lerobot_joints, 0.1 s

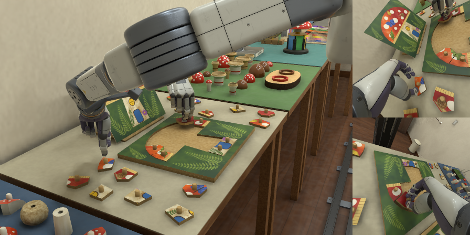R joints 58 20 -71 55 98 -87 -105, 538 -101 46, 0 0 -100, -69 72 0, 4, tips 15 36 124, 24 55 125, 6 55 125, -10 41 61, -22 41 55. L joints 68 42 -94 70 104 -35 -39, 630 211 59, 0 0 -100, -59 81 0, 34, tips 15 -23 125, 24 -71 125, 6 -71 126, -10 -40 66, -21 -39 60. Torso joints 779. Base. Camera 82 882 483, 41 -83 -38, -90 -44 -2
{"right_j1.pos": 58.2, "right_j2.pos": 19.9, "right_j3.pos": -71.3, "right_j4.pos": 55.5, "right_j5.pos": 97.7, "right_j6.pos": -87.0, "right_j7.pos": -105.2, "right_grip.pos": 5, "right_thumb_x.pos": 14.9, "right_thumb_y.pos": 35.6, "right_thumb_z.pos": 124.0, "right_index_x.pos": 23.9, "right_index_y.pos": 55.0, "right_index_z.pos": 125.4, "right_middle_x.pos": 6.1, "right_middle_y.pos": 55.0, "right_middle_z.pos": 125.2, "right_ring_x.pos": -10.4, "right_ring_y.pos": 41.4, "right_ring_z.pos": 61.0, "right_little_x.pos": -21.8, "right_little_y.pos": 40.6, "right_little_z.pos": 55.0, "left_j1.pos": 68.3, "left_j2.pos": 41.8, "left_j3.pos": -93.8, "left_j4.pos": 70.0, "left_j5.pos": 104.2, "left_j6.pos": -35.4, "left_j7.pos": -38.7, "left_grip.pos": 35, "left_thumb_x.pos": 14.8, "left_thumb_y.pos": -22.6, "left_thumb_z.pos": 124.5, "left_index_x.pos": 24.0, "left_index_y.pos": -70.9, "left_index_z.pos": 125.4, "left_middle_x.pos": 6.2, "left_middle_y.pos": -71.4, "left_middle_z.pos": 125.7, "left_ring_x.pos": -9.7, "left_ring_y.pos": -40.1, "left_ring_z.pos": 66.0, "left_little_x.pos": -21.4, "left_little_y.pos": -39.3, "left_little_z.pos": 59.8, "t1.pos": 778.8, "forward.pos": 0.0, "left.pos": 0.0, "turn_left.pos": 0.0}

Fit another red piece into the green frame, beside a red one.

{"right_j1.pos": 57.8, "right_j2.pos": 20.0, "right_j3.pos": -71.4, "right_j4.pos": 56.0, "right_j5.pos": 97.0, "right_j6.pos": -86.0, "right_j7.pos": -105.7, "right_grip.pos": 0, "right_thumb_x.pos": 15.6, "right_thumb_y.pos": 39.6, "right_thumb_z.pos": 122.9, "right_index_x.pos": 23.4, "right_index_y.pos": 52.5, "right_index_z.pos": 124.5, "right_middle_x.pos": 6.0, "right_middle_y.pos": 52.8, "right_middle_z.pos": 124.7, "right_ring_x.pos": -10.5, "right_ring_y.pos": 41.6, "right_ring_z.pos": 60.9, "right_little_x.pos": -21.4, "right_little_y.pos": 40.5, "right_little_z.pos": 54.9, "left_j1.pos": 66.3, "left_j2.pos": 40.7, "left_j3.pos": -92.8, "left_j4.pos": 67.9, "left_j5.pos": 105.1, "left_j6.pos": -34.7, "left_j7.pos": -41.1, "left_grip.pos": 24, "left_thumb_x.pos": 14.8, "left_thumb_y.pos": -28.6, "left_thumb_z.pos": 124.5, "left_index_x.pos": 24.0, "left_index_y.pos": -65.9, "left_index_z.pos": 125.4, "left_middle_x.pos": 6.2, "left_middle_y.pos": -65.4, "left_middle_z.pos": 125.7, "left_ring_x.pos": -9.7, "left_ring_y.pos": -40.2, "left_ring_z.pos": 66.0, "left_little_x.pos": -21.2, "left_little_y.pos": -39.3, "left_little_z.pos": 60.0, "t1.pos": 778.7, "forward.pos": 0.0, "left.pos": 0.0, "turn_left.pos": 0.0}
